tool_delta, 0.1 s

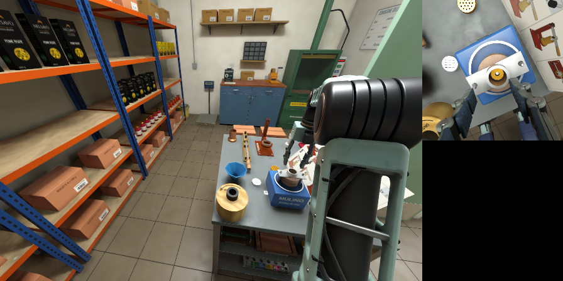R 372 425 474, 0 100 -1, 94 0 -33, 55. Base. Head 12 33. Camera 1467, 0 55 84, 100 0 0

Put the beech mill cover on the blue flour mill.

R476464484500500478518
